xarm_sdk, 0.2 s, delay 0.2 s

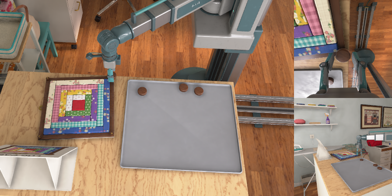R 538 377 38, 0 0 -100, 0 -100 0, 52. Camera 373 1256 1220, -1 -54 -84, -100 -3 3
arm.set_servo_cartesian([537.6, 376.9, 38.3, -179.9, -0.1, 0.1])
arm.set_gripper_position(462)

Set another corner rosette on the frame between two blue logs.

arm.set_servo_cartesian([529.8, 377.7, 57.2, -180.2, 0.3, 1.6])
